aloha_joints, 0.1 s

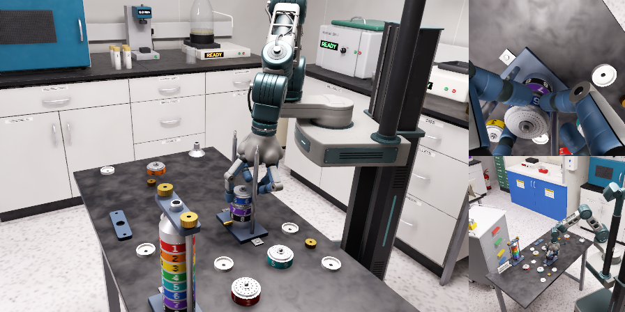R joints 2 -73 29 104 5 44 -46, 379 375 93, 8 3 -100, -40 92 0, 47, tips 0 -33 128, 1 0 149, 0 33 127, -70 0 158. Torso joints 580. Base. Camera 539 1201 573, -11 -90 -42, -99 11 4
[0.032, -1.278, 0.514, 1.807, 0.091, 0.760, -0.797, 0.29, 0.000, -0.033, 0.128, 0.001, 0.000, 0.149, 0.000, 0.033, 0.127, -0.070, 0.000, 0.158, 0.580, 0.000, 0.000, 0.000]

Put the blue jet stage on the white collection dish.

[0.033, -1.279, 0.525, 1.812, 0.091, 0.742, -0.795, 0.29, 0.000, -0.033, 0.128, -0.011, 0.000, 0.141, 0.000, 0.033, 0.127, -0.055, 0.000, 0.159, 0.580, 0.000, 0.000, 0.000]
